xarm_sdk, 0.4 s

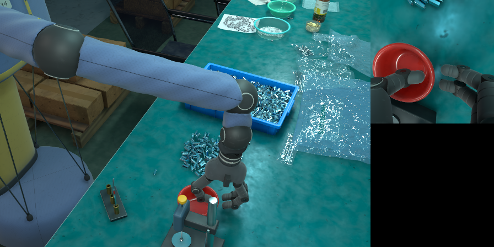R 983 -266 30, -11 -4 -99, 93 34 -12, 27, tips 0 -25 158, 15 24 160, -15 24 160. Camera 1170 -1036 978, -27 72 -64, 93 37 2
arm.set_servo_cartesian([983.4, -266.4, 30.1, -173.2, -0.1, 110.3])
arm.set_gripper_position(149)
arm.move_thumb(0.0, -25.2, 158.4)
arm.move_index(15.2, 24.3, 160.3)
arm.move_middle(-15.2, 23.7, 159.8)

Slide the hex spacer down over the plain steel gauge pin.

arm.set_servo_cartesian([947.4, -250.2, 69.6, -174.7, 0.1, 107.8])
arm.set_gripper_position(147)
arm.move_thumb(0.0, -24.5, 158.4)
arm.move_index(15.2, 23.9, 160.2)
arm.move_middle(-15.2, 23.3, 159.7)
